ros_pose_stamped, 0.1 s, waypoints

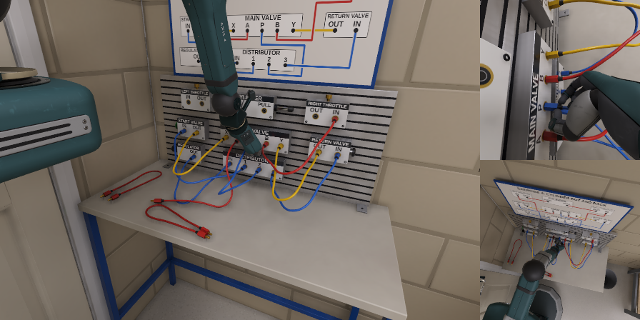R 685 -35 166, 76 45 -47, -4 -69 -72, 5, tips 17 32 107, 18 60 107, 6 44 68. Camera -59 -391 466, 81 43 -39, 47 -88 2
pose: {position: {x: 0.6848, y: -0.0351, z: 0.1659}, orientation: {x: -0.838, y: 0.181, z: -0.375, w: 0.351}}
gripper: {position: 0.0048}
thumb: {thumb_x: 0.0172, thumb_y: 0.0322, thumb_z: 0.1070}
index: {index_x: 0.0183, index_y: 0.0601, index_z: 0.1071}
middle: {middle_x: 0.0064, middle_y: 0.0439, middle_z: 0.0684}

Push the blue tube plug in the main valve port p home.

pose: {position: {x: 0.6874, y: -0.0354, z: 0.1657}, orientation: {x: -0.838, y: 0.182, z: -0.375, w: 0.351}}
gripper: {position: 0.0091}
thumb: {thumb_x: 0.0182, thumb_y: 0.0302, thumb_z: 0.1059}
index: {index_x: 0.0174, index_y: 0.0641, index_z: 0.1072}
middle: {middle_x: 0.0064, middle_y: 0.0437, middle_z: 0.0777}
